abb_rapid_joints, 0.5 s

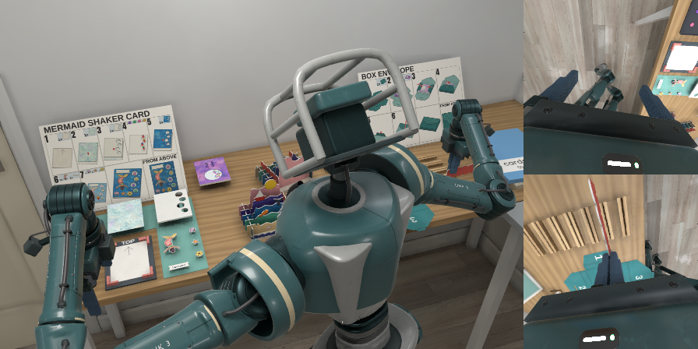R joints -56 44 86 95 66 -111 -104, 63 -671 113, -1 0 -100, -86 51 1, 2. L joints 129 84 -97 119 110 -115 88, 310 379 300, 1 0 -100, 75 -66 1, 110. Torso joints 406. Base. Camera -359 585 1005, 57 -56 -60, -72 -69 -4
T_ROB_R: MoveAbsJ [-55.8,43.8,85.6,94.8,65.8,-111.1,-104.5], vmax, fine, tool0;
T_ROB_R: g_MoveTo 1.6;
T_ROB_L: MoveAbsJ [129.1,84.2,-96.6,119.4,110.4,-115.4,88.3], vmax, fine, tool0;
T_ROB_L: g_MoveTo 110.0;
Set_torso [406.0];
Set_base [0.0,0.0,0.0];

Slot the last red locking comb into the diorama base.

T_ROB_R: MoveAbsJ [-56.0,44.1,86.3,94.9,66.0,-111.8,-104.3], vmax, fine, tool0;
T_ROB_R: g_MoveTo 0.3;
T_ROB_L: MoveAbsJ [129.0,84.3,-96.6,119.3,110.3,-115.4,88.2], vmax, fine, tool0;
Set_base [0.2,0.6,0.0];
